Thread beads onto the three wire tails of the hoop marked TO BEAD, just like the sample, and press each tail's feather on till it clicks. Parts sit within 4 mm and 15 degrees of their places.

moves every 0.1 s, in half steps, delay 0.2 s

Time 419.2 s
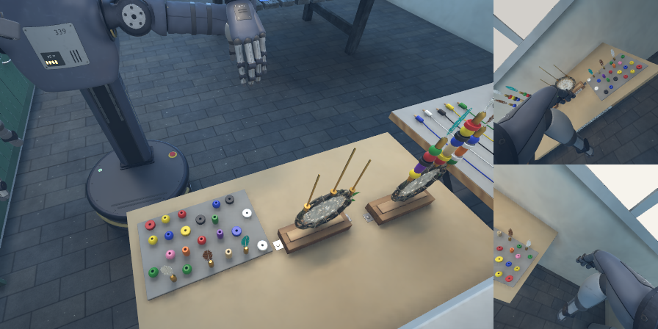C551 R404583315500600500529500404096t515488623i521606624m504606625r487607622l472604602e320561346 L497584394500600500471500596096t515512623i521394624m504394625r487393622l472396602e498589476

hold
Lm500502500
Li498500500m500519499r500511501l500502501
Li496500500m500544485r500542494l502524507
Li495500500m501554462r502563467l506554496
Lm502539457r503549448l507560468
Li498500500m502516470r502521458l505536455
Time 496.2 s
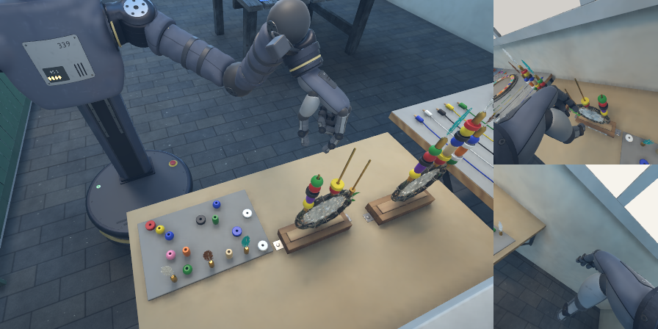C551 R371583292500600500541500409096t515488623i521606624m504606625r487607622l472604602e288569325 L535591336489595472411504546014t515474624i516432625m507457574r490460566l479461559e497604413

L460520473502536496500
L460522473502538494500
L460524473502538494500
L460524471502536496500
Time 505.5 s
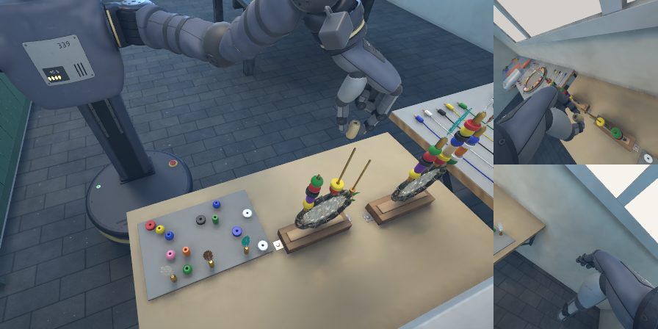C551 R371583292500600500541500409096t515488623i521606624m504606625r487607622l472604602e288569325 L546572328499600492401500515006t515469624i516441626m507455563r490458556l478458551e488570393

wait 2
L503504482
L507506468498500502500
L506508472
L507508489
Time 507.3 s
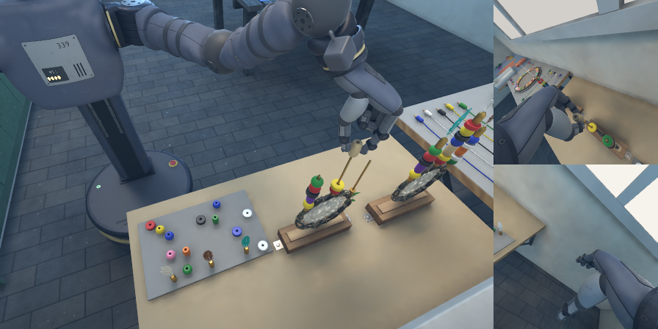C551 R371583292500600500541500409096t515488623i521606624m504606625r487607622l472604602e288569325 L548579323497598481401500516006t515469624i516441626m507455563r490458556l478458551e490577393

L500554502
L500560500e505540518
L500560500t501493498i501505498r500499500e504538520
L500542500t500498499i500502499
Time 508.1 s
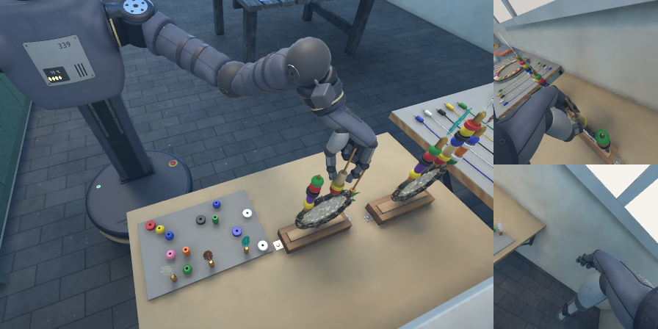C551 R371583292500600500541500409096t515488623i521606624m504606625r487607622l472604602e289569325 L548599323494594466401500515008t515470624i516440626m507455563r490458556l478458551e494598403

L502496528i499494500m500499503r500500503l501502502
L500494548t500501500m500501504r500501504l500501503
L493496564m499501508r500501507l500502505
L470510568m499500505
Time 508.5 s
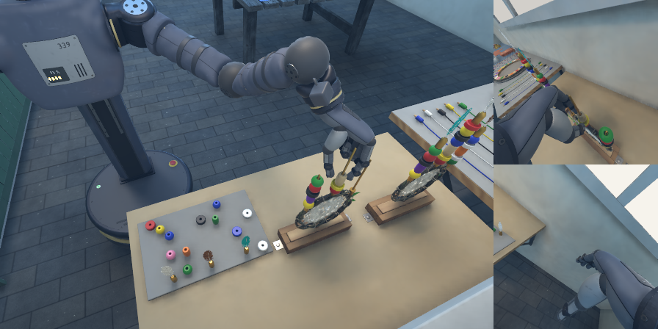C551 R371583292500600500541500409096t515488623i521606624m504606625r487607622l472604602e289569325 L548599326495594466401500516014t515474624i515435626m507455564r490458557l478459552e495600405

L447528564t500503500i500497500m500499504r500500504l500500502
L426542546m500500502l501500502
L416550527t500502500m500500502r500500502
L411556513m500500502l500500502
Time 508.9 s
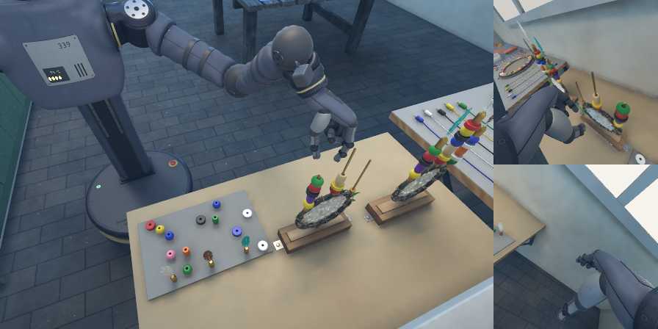C551 R371583292500600500541500409096t515488623i521606624m504606625r487607622l472604602e289569325 L543602340495594466401500515016t515475624i515431626m506456571r490459564l478460556e497609417

L409558507m500500502
L407558503l500500501e476546520
L410556501
L412556501
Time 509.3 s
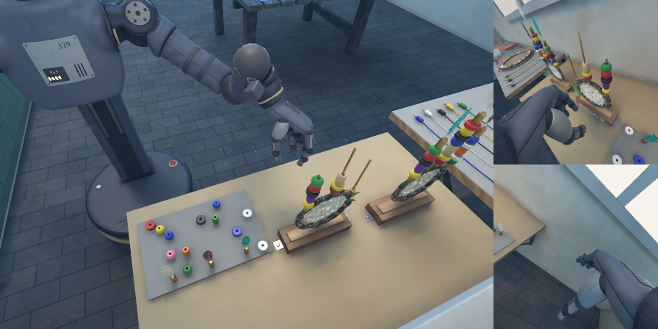C551 R371583292500600500541500409096t515488623i521606624m504606625r487607622l472604602e289569325 L524613344495594466401500515019t515477624i515429626m506456573r490459566l478460559e493621424

L412558501
L412560501
L414562501500500500500
L416564499
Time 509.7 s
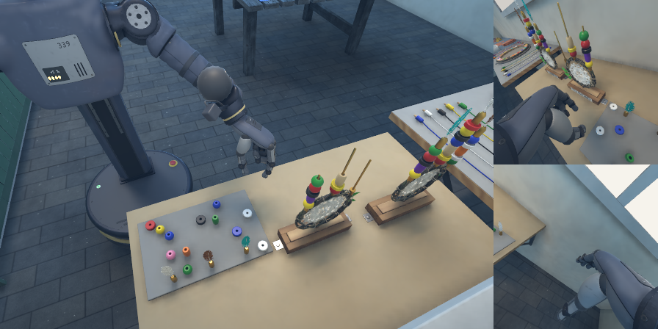C551 R371583292500600500541500409096t515488623i521606624m504606625r487607622l472604602e288569325 L505625344495594466401500515019t515477624i515429626m506456574r490459566l478460559e487631427

L422566500e467536511
L442558501
L466546501
L484526499
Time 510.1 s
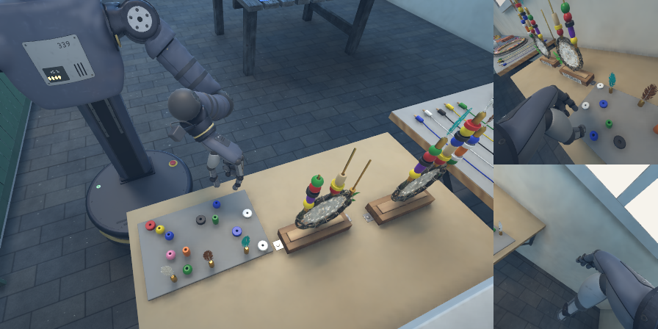C551 R371583292500600500541500409096t515488623i521606624m504606625r487607622l472604602e288569325 L487639344495594466401500515019t515477624i515429626m506456574r490459566l478460559e479639429

L494512500
hold
hold
hold
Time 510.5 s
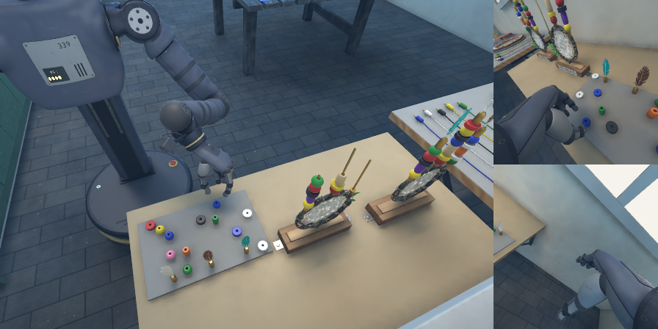C551 R371583292500600500541500409096t515488623i521606624m504606625r487607622l472604602e288569325 L482645344495594466401500515019t515477624i515429626m506456574r490459566l478460559e476642431

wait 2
L501516492
L499532484
L497540486
L496538494
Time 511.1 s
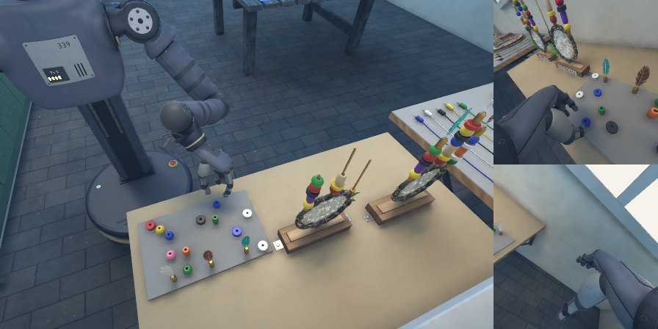C551 R371583292500600500541500409096t515488623i521606624m504606625r487607622l472604602e288569325 L482646344495594466401500515019t515477624i515429626m506456574r490459566l478460559e476643431

L498530500
L500520500t500496500i500505500
L500510500i500506500
L500504500t500496500i500506500
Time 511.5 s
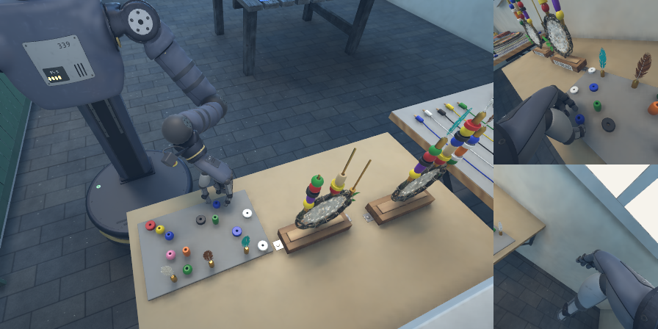C551 R371583292500600500541500409096t515488623i521606624m504606625r487607622l472604602e288569325 L482654342495594466401500515019t515477624i515429626m506456574r490459566l478460559e474645433

L500502500t500496500i500506500
Li501506500
Lt500501500i500503499
L500498500t501497499i501506498r500500499
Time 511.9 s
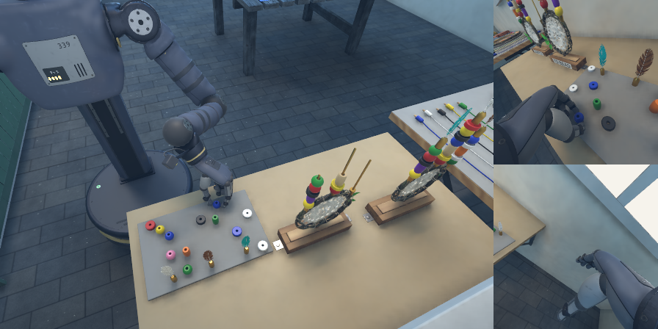C551 R371583292500600500541500409096t515488623i521606624m504606625r487607622l472604602e288569325 L482656342495594466401500515011t515472624i515436626m506456574r490459566l478460559e474645434

L502488500t501491498i501509497m500500497r500500497l500500498
L504474500i501507498l501500497
L510450499t501493499i501504499m500500497r500500497e518482479
L520430498t500495499i500503499m500500497r500500497l501499498e527472470
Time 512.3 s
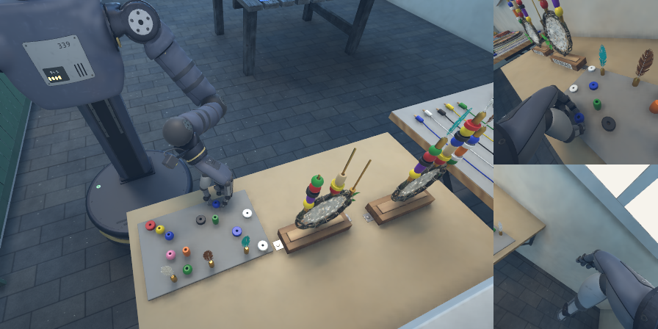C551 R371583292500600500541500409096t515488623i521606624m504606625r487607622l472604602e288569325 L482655342495594466401500515010t515473624i515439625m506456574r490459566l478460559e474645433

L537414495t500496499m500500497l500499498e531464464
L551406492r500499498e533458461
L561404491e535452461
L567408491e535450463
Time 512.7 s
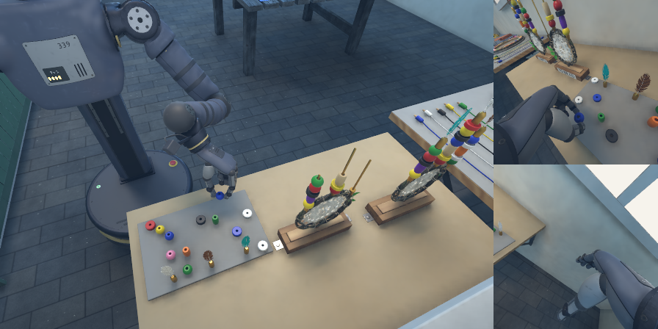C551 R371583292500600500541500409096t515488623i521606624m504606625r487607622l472604602e288569325 L487641341495594466401500515010t515472624i515438625m507456569r490459561l479460555e478640428

L571412492e535448467
L575416490e534444471
L577418490
L579418490
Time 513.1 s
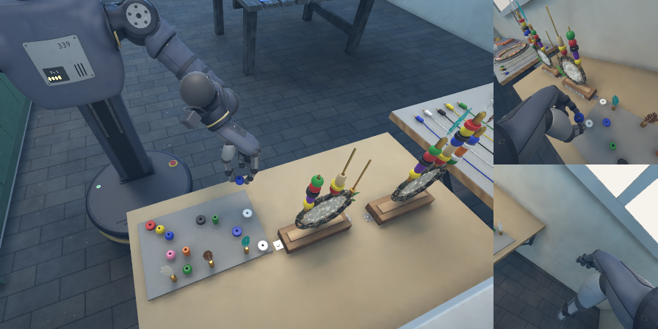C551 R371583292500600500541500409096t515488623i521606624m504606625r487607622l472604602e288569325 L500621339495594466401500515010t515472624i515438625m507456568r490459560l479459555e486629420

L581420489
L581422489
L579422486t501494499
L579420486i501505499m500500499
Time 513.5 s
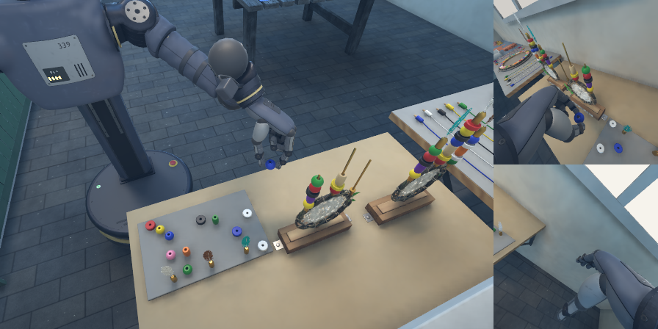C551 R371583292500600500541500409096t515488623i521606624m504606625r487607622l472604602e289569325 L517604337494594467401500516010t515472624i515438625m507456568r490459560l479459555e492616414

L578418484t501493498i501506498m500500498r499499499l500500499
L574420480t501492498i501507498m500500497r499499498l500500498
L562432479i501508498m500500497r500499497
L548444480t501492498m500500497l500499498
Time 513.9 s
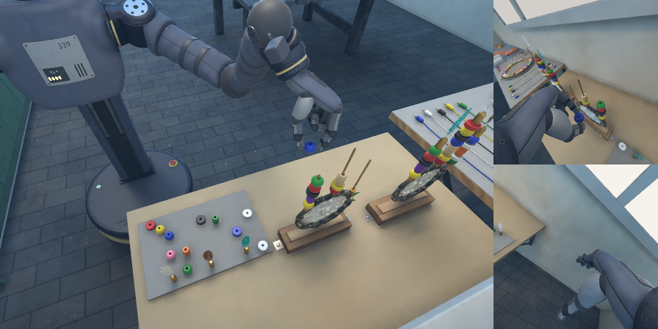C551 R371583292500600500541500409096t515488623i521606624m504606625r487607622l472604602e289569325 L535587334494594467401499516009t515471624i516438625m507456567r490458560l479459554e496600407

L528462482r500499498
L513478487m500499499l500499499
L507492493t501493498i501506498
L502496496t501496499i501504499m500500501l501500501
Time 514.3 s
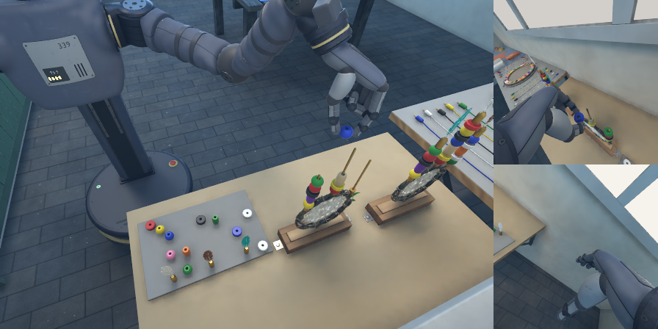C551 R371583292500600500541500409096t515488623i521606624m504606625r487607622l472604602e289569325 L545575330494594467401499516009t515471624i515439625m507456564r490457557l478458552e495585401

L500498498i500503499m500501502r500501502l501501502
Lm500501503r500501503
Lt500496499m500501503l500501502
hold
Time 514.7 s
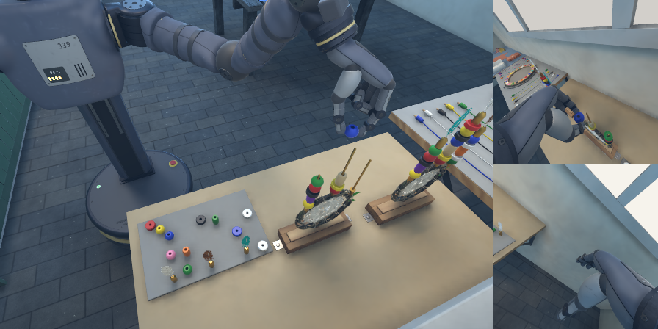C551 R371583292500600500541500409096t515488623i521606624m504606625r487607622l472604602e289569325 L546573329495594466401500515010t516471624i516438625m507455564r490457557l479459552e494583400

hold
L507502483501500510500
L513504467503500518500
L510506473503500514500
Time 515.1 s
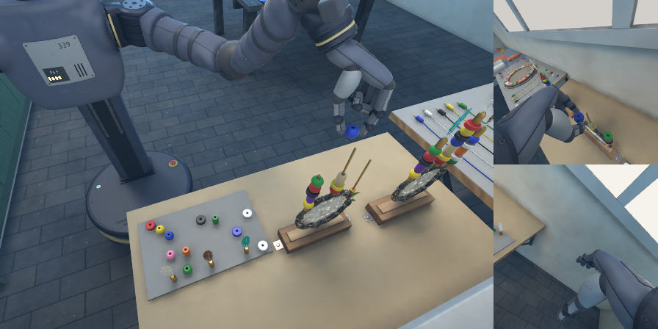C551 R371583292500600500541500409096t515488623i521606624m504606625r487607622l472604602e289569325 L546573329495594466401500515009t515471624i515438625m507457567r490458560l478459554e494583400

L505510486t500495499i501505499r500501501
L504512496t500496499r500501500
L504512500
L502510500i500504499
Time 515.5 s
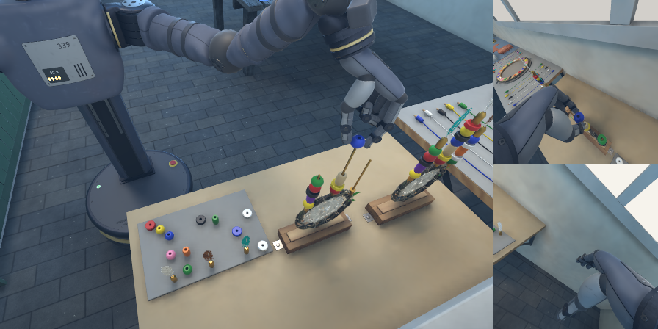C551 R371583292500600500541500409096t515488623i521606624m504606625r487607622l472604602e289569325 L548575324486594468402491515009t515471624i515438625m507457567r490458560l478460554e491575396

L498506500
L498502500
hold
hold
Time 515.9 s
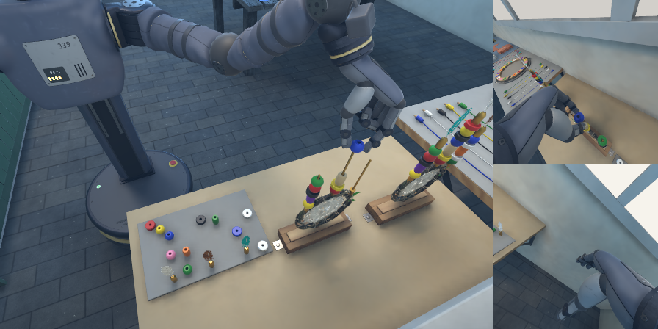C551 R371583292500600500541500409096t515488623i521606624m504606625r487607622l472604602e289569325 L548577324486594468402491515009t515471624i515438625m507457567r490459560l478460554e492577396

L500524500
L500548500
L502570500
L502572502t500497499i500503499r500500501
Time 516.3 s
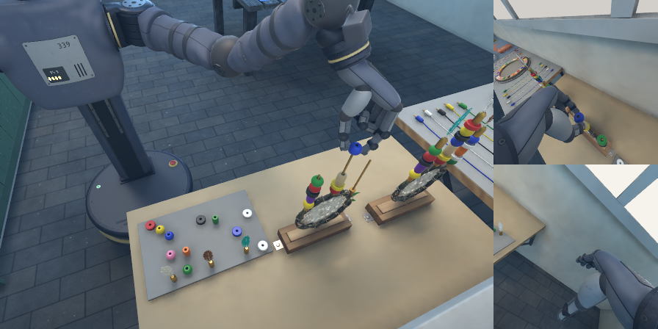C551 R371583292500600500541500409096t515488623i521606624m504606625r487607622l472604602e289569325 L548580324486594468402491515009t515471624i515438625m507457567r490459560l478460554e492579396

L500552502t500499500i500501500r500500501
L500526500t500501500i500499500r500500499
Lt500502500i500498500r500500499
L500500502t500503500i500497500
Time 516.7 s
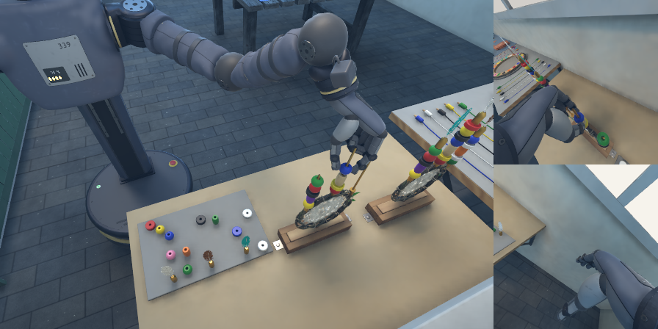C551 R371583292500600500541500409096t515488623i521606624m504606625r487607622l472604602e289569325 L548593324486594468402491515010t515472624i515437626m507456567r490459560l478460554e493590399

L501498514t500504500i500496500
L502496528t500502500i500495500m500500502r500500502l500500502e514508523
L498496548
L491498563m500500502l500500503
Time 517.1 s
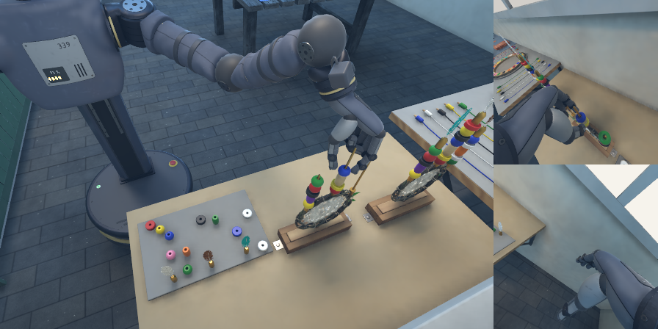C551 R371583292500600500541500409096t515488623i521606624m504606625r487607622l472604602e289569325 L548593325486594468402491515016t515476624i515433626m507456567r490459560l478460554e493591400

L471512564502506500500m499500502r500500502
L445528554502514498500t500502501i500497500m499500505
L425544530502520496500m500500502r500500502l500500501
L415552509504522496500t500502500m500500502r500500502
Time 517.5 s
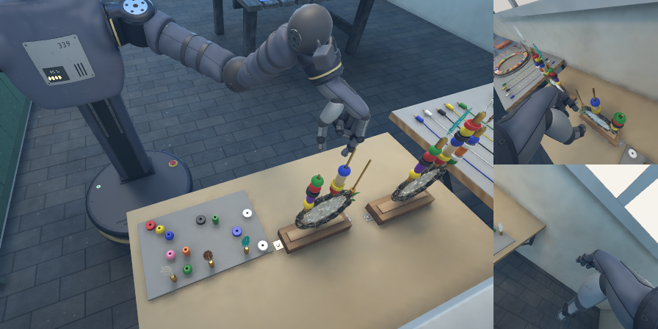C551 R371583293500600500541500409096t515488623i521606624m504606625r487607622l472604602e288569325 L544594338486594469402492518017t515476624i515430626m506457570r490459563l478460557e497598410

L410554497504524496500m500500502r500500502
L408556491502524496500l501501501
L411556487502524496500r500501501
L413556485504526496500r500501501
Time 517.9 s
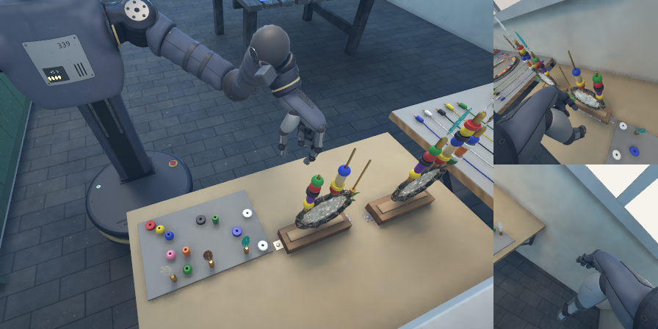C551 R371583292500600500541500409096t515488623i521606624m504606625r487607622l472604602e288569325 L526605340485595473406495533021t515478624i515428626m506457574r490459565l478460558e496612418

L413556485504526496500e483538515
L411556485502524496500l500500501
L413556483502524496500
L415558483502524496500
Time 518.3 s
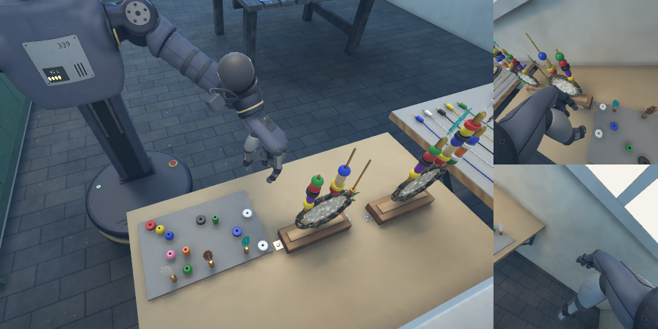C551 R371583292500600500541500409096t515488623i521606624m504606625r487607622l472604602e288569325 L509616337484596477412497548021t515478624i515428626m506457574r490460566l479461559e491622421

L415560483502524496500
L415560485502524496500
L419562485502524496500
L425564486502522496500
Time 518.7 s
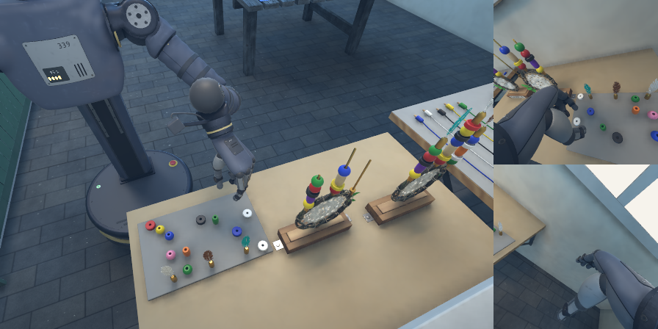C551 R371583292500600500541500409096t515488623i521606624m504606625r487607622l472604602e288569325 L489630334484597482423499564021t515478624i515428626m506457574r490460566l478461560e486630423

L443558489502516496500
L464546493502510498500
L482526497500506500500
L496510500
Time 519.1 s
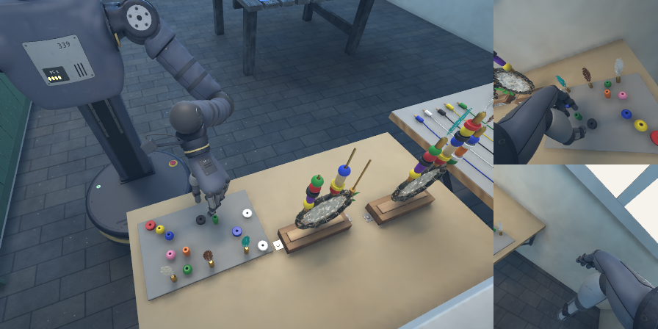C551 R371583292500600500541500409096t515488623i521606624m504606625r487607622l472604602e289569325 L475643331485598486433500574021t515478624i515428626m506457574r490460566l478461560e481637424

hold
hold
L500500500
hold
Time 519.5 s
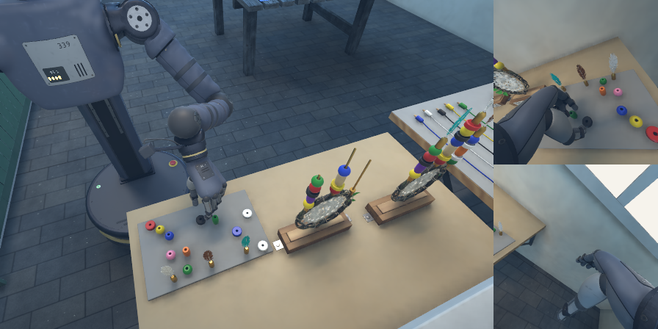C551 R371583292500600500541500409096t515488623i521606624m504606625r487607622l472604602e288569325 L473645331484598486434500575021t515478624i515428626m506457574r490460566l478461560e480638425

hold
L496516496
L493532491
L493542493
L496540498
L498534500
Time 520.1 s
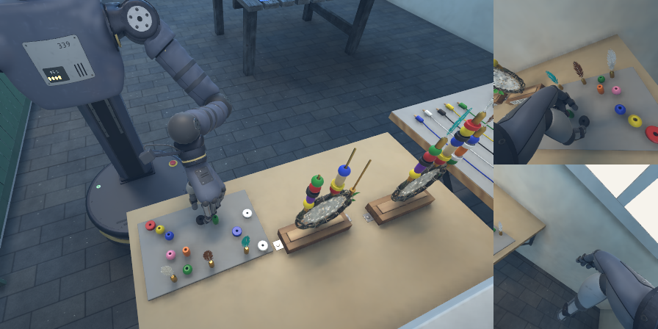C551 R371583292500600500541500409096t515488623i521606624m504606625r487607622l472604602e288569325 L472650330484598486434500575021t515478624i515428626m506457574r490460566l478461560e479639426

L500522500t500496500i499505500
L500510500t500495500
L500504500i500506500
Lt500495500i500507500
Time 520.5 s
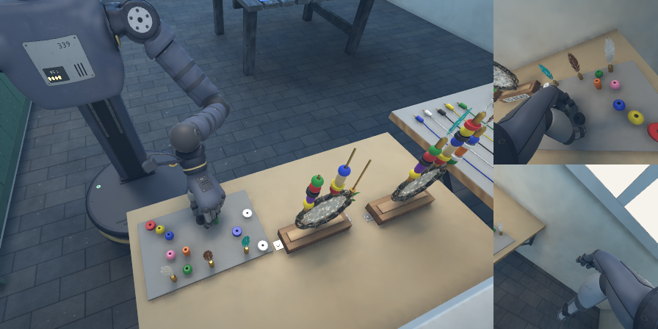C551 R371583292500600500541500409096t515488623i521606624m504606625r487607622l472604602e288569325 L472656330484598486434500575019t515477624i515430626m506457574r490460566l478461560e477641428

Li500507500
Lt500495500i501507500
L500502500t500498499i500503499
L500492500t500494499i501507498m500500499r500500499l500500499
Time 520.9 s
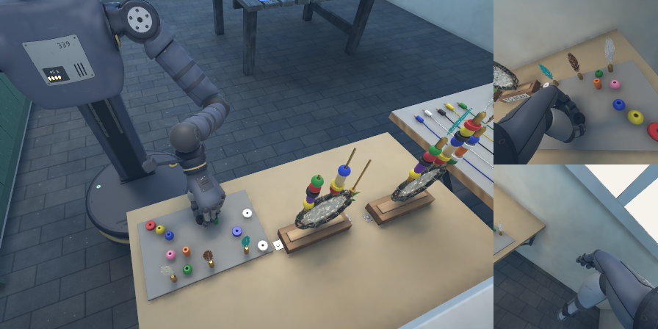C551 R371583293500600500541500409096t515488623i521606624m504606625r487607622l472604602e288569325 L472656330484598486434500575014t515475625i515435626m506457574r490460566l478461560e477641428

L504478500t501489497i502510496m500500497r500500497l501500497
L512450501500498500500t501490498i501508498e517480485
L524430502500496500500t501494499i501505499m500500497r500500497l501500497e524470478
L538416501500488500500m500500497r500500497e525466470
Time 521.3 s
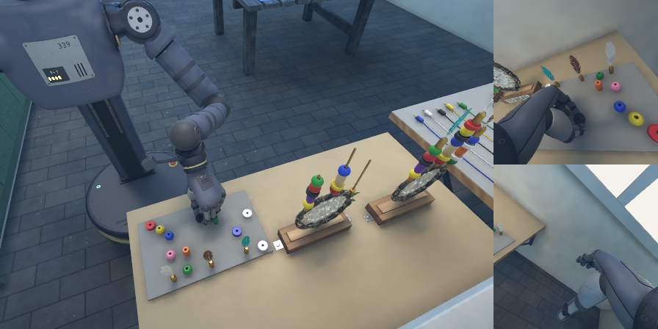C551 R371583292500600500541500409096t515488623i521606624m504606625r487607622l472604602e288569325 L473653330484598486434500575012t515474624i516438625m506457573r490460564l479461558e477641427

L552412502500482500500m500500497r500499498l500500498
L562414503500478500500m500500497l500499499
L568418506500478500500
L570422506500478500500
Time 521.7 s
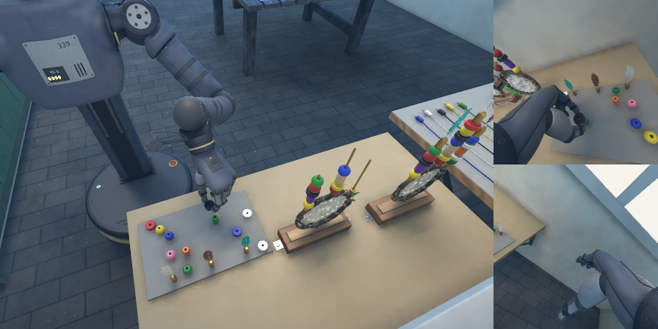C551 R371583292500600500541500409096t515488623i521606624m504606625r487607622l472604602e288569325 L482635330486598485427500568012t515474625i516437626m506456569r490460561l479460555e482634421

L574424504500478500500
L576426504500478500500
L578428504500478500500
L580430504500476498500
